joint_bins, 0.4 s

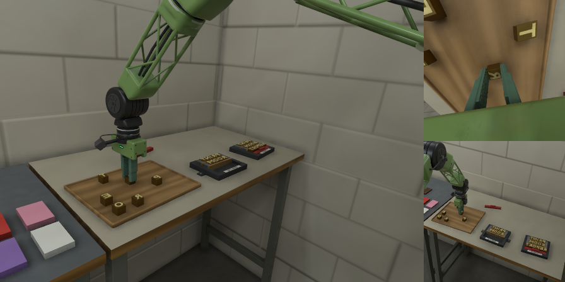R joints -8 65 74 0 40 -85, 1028 140 17, 0 -1 -100, 100 6 0, 24. Torso joints 816. Base. Camera 370 531 395, 62 -72 -30, -74 -67 8

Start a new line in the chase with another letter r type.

129 123 130 128 131 127 31 128 128 128 128
